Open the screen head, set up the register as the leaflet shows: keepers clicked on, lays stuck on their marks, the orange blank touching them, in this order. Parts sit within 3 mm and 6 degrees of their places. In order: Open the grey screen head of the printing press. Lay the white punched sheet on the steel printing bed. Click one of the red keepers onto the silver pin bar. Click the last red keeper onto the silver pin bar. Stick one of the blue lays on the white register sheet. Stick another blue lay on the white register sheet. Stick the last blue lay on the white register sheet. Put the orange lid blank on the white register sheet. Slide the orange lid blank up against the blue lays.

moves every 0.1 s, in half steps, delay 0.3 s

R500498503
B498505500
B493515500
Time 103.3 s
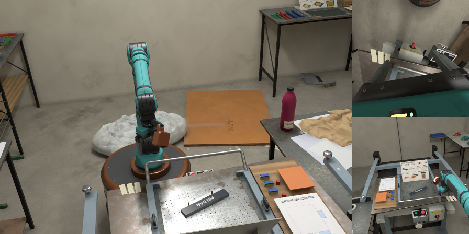C529 R461743609500600500575500567110

B487526500
B486529500
B490520500
hold
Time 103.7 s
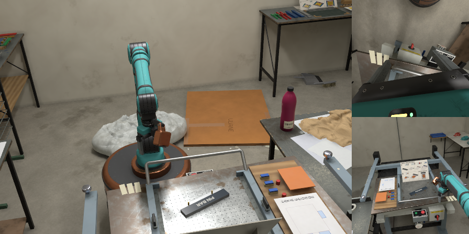C529 R463743614500600500575500567110

hold
hold
hold
hold
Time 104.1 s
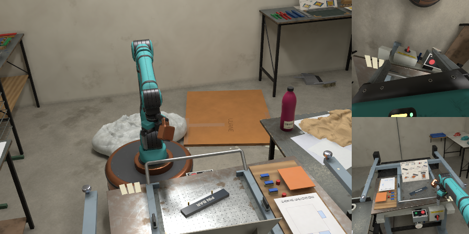C529 R465744619500600500575500567110

hold
hold
E508508
E532532
E564565
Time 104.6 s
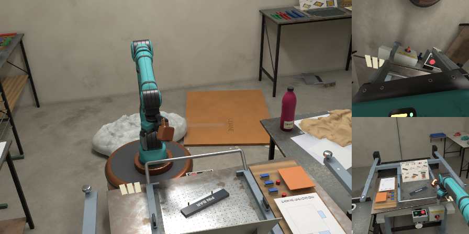C529 R465743619500600500575500567110

E592594
E606608
E599601
E572574
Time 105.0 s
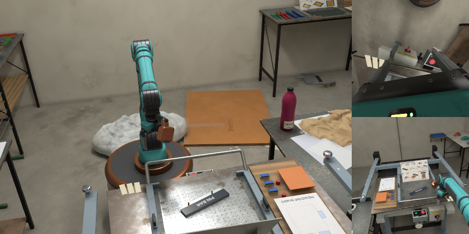C529 R465743619500600500575500567110

hold
hold
hold
hold
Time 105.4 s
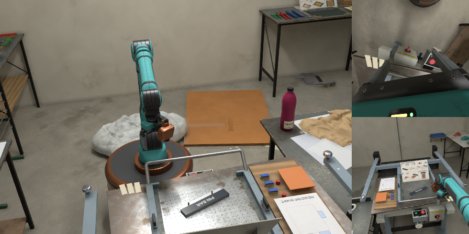C529 R465743619500600500575500567110

hold
hold
R501498501500498500496
R504498498496492502500
R509498492490484502488
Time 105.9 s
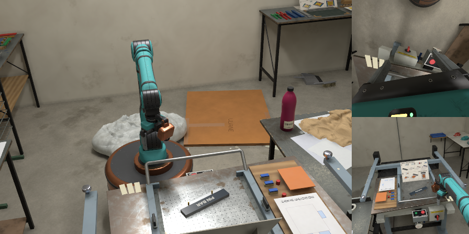C529 R465743619500600500575500567110

R519498485482470505500
R528498477476460508489
R534500469469448511500
R538500465465440512488
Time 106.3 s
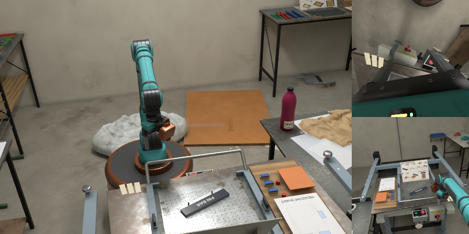C529 R466744618499600498571502570097

R541498462462434513500
R547496461461432513489
R547498460460432514500
R549498461460432514491
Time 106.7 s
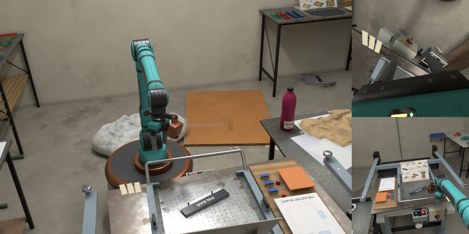C529 R472744612497598479544521587074

R544498464462438513500
R541496468467444510496
R532496475473456509500
R524496482480466506500
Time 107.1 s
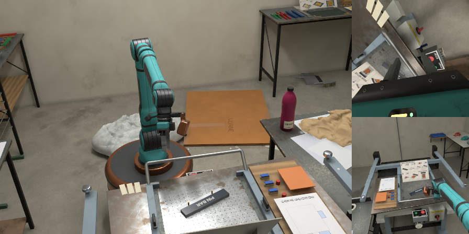C529 R479744607500592461513539591054

R515496491488480503500
hold
hold
R500498502498498500500
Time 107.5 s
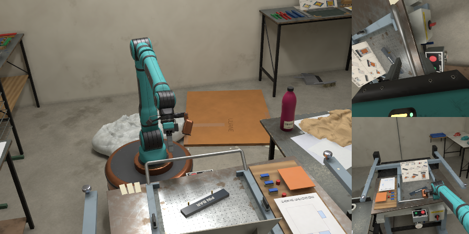C529 R484744602507586449489551585050

R500498502
hold
hold
R501510494
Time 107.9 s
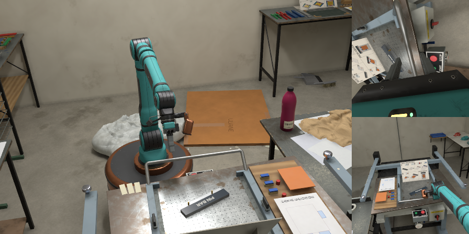C529 R484744602508585448487553584050

R501526484
R503546472
R502558464
R504556466
R503546470
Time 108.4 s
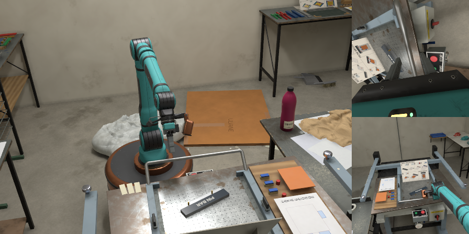C529 R485746600509585448486553584050

R501528482
hold
hold
hold
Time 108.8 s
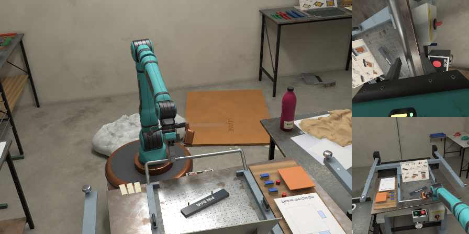C529 R485755595508585448486553584050

R502498502500500500460
R502498502500500500460
R502498502500500500463
R499498504
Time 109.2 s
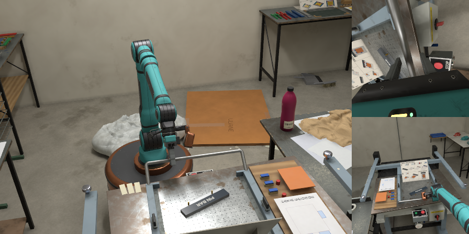C529 R485756594509585447486553584048

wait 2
R499476504498500500500
R500450500494500499500
R501408496486500498500
R502366490480500497500
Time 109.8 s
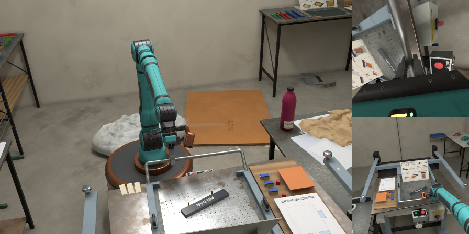C529 R485756594509585447487553584016

R502336484474498496500
R504318476470498495500
R505308470468498495500
R506306462468500495500
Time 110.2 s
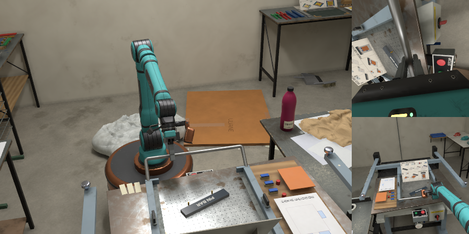C529 R485744593509582444487557581016

R507306457468500495500
R510308451468500495500
R511310443468498495500
R512312437466498495500
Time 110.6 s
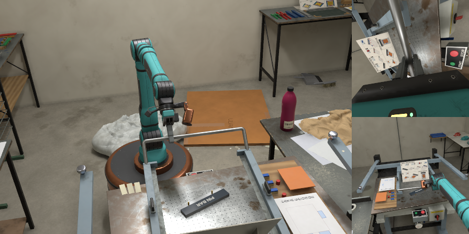C529 R486720589511574434488567573016

R511316431466498495500
R512320425468500495500
R513322419468500495500
R515326417470500495500
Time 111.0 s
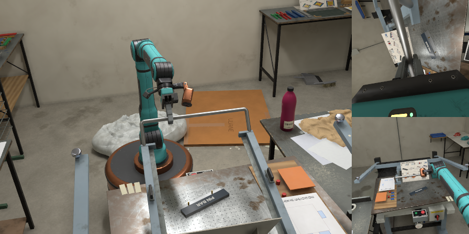C529 R487691582512563423490578562016

R516326409466500495500
R517330407468500495500
R516340407468500495500
R516356411470498495500
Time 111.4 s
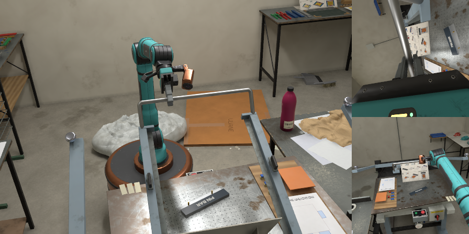C529 R489661569514549414492587549016

R513386429476498496500
R511412445480498497500
R508444465
R505468483492500499529
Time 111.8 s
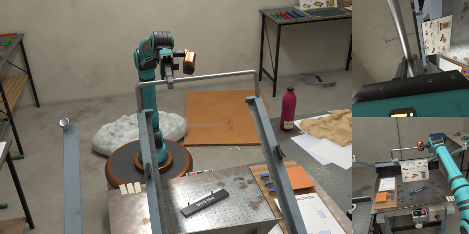C529 R491639557515537408494593537016

hold
hold
hold
R499494506
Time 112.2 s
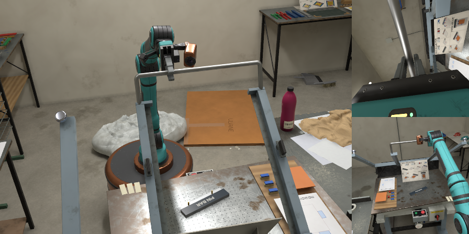C529 R492629549515530406495595530031

hold
hold
hold
hold
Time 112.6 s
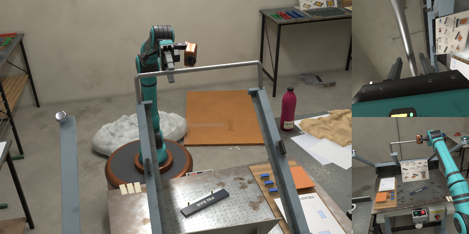C529 R492628549515529406496596529045

R501494506
R501492508
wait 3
R499496506
R496490526
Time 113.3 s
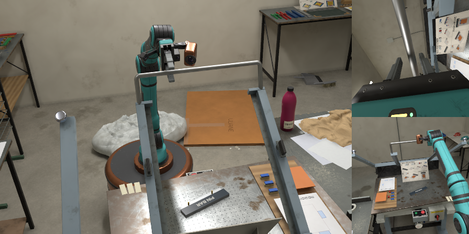C529 R492628549515529406495596529045

R492486549
R492486580
R493500598
R499542597504500501500
R509588586506500501500
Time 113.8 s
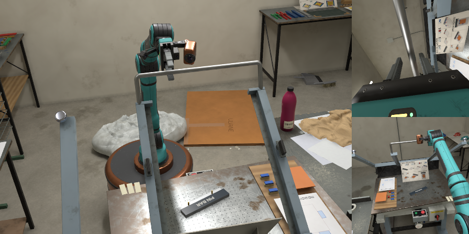C529 R492627553515529406495596529045

R517630573508500501500
R526654567508500501500
R535664562510500502500
R546666556512500502503
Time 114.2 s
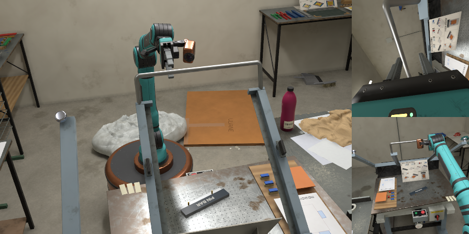C529 R492634567515531406495595530045

R561666540512500502500
R577660528512498502494
R594654510512498502500
R608642497514500502495
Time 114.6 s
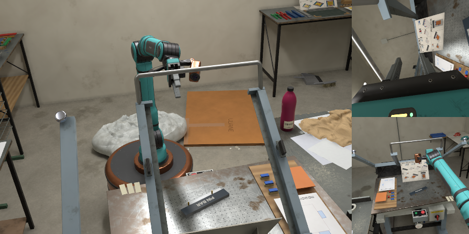C529 R497660576515535407495594535048

R620634485514500502500
R628628474514500502500
R630624472512500502500
R630622470512500502496
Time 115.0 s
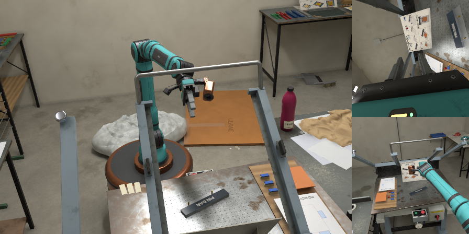C529 R512684577514541410494591540040

R630620470512500502500
R631620468512498502500
R631620468512498502500
R631620468512498502496
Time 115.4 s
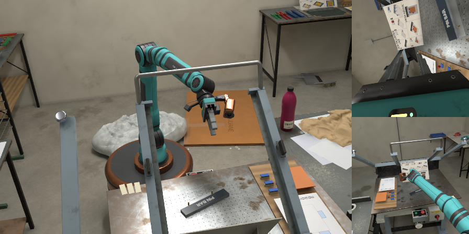C529 R532704572513547413493588547036

R631620469512500502500
R633618469510500502500
R633618467510500502500
R637612468510500502497
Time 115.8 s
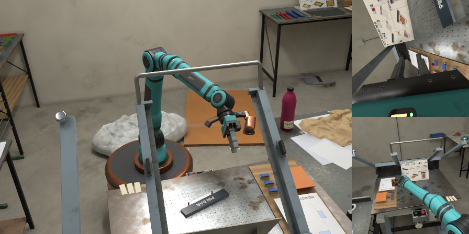C529 R556726566513554417491584553032

R644602465512500500500
R648588464512500500500
R650570463510500500500
R643554465508498501500
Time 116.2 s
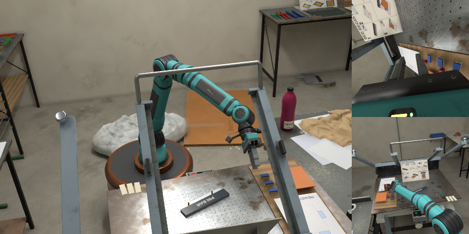C529 R575743561512558419491581557029

R622536472506498501500
R592522478
R555510487
hold
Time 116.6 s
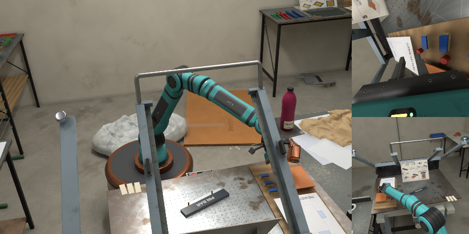C529 R600755555512563423490577562029

R508498499500500500500
R500498500
hold
R498498500
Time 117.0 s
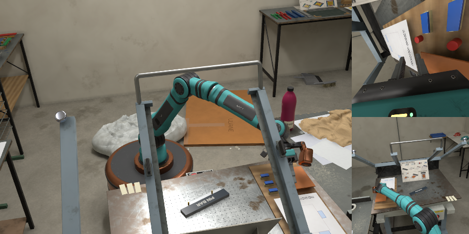C529 R607756553512564424490577563029

R499502494
R501514480
R503526466
R505536454
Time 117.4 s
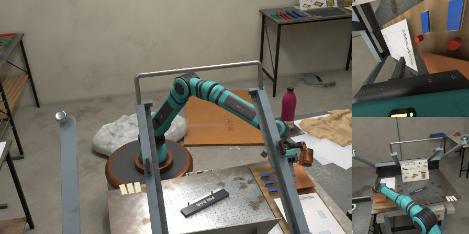C529 R608757553512564424490577563029

R505534454
R505532458
R505526466
R503518470
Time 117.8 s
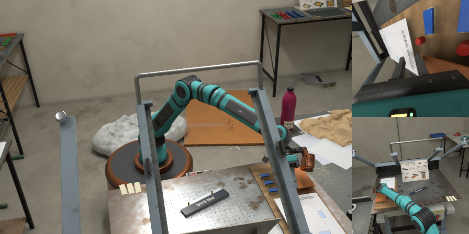C529 R608761548511564424490577563029

R502512478500500498484
R500502488
R500490498496500499487
R500482502486500498500
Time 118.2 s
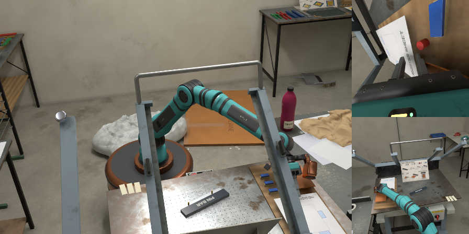C529 R609766541512564424490577563023

R500476502478500497496
R498470500470500495500
R498466500468500495497
R498464500466500495500
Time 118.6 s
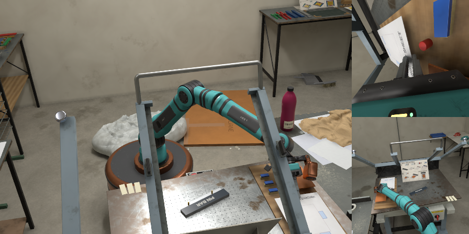C529 R609765541512561422491579560011

R500464498466500495500
R500464498464500494500
R502462498466498495495
R502466498468498495500
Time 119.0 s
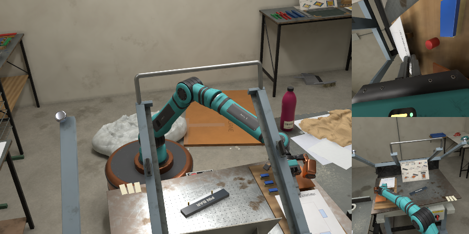C529 R609759540514544411493590543006

R502474498476498496500
R502486500486500498500
R500492500494500499500
hold
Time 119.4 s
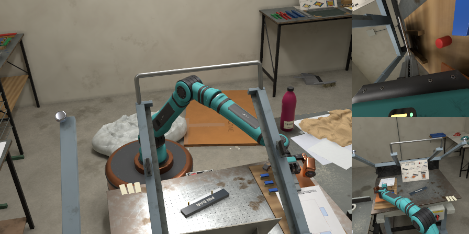C529 R609754539515528405496596528001

hold
hold
hold
hold
hold
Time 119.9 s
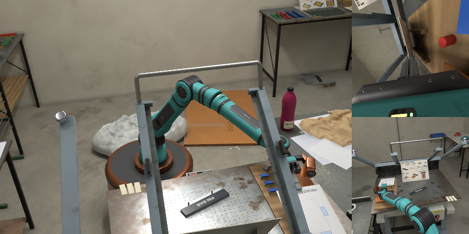C529 R610753539515524404496597524000

R496498499
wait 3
R498498502
hold
hold
R497476508
R495454517
R490438539504494503500
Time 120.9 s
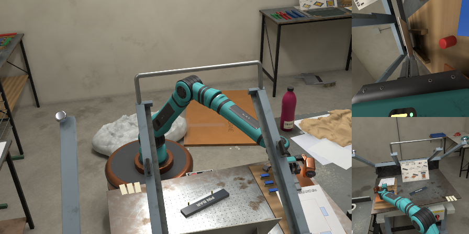C529 R609753539515524404496597524000

R485436564508486503500
R474444599513474506500
R464452627515464507500
R446460647515458506500
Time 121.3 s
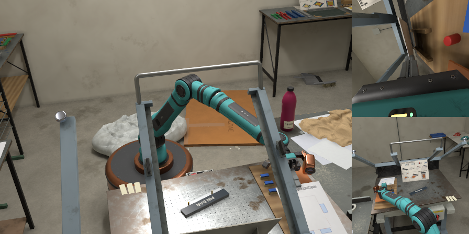C529 R609748542516525405495597525000

R431466652513458505500
R411474647512460503500
R391482634509462500500
R371490617505466498500
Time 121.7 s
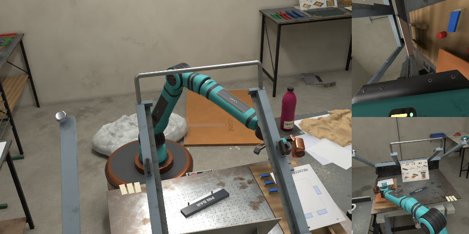C529 R605741558530532410488595530000

R354498597503470495500
R341508579502476494500
R332516563500480493500
R326520553498482492500
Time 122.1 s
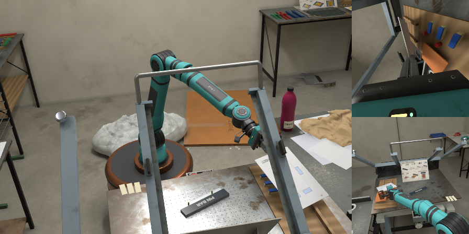C529 R589738580548537420480593531000

R321524546497486491500
R318522541494488491500
R316522539491492489500
R314520537486496485500
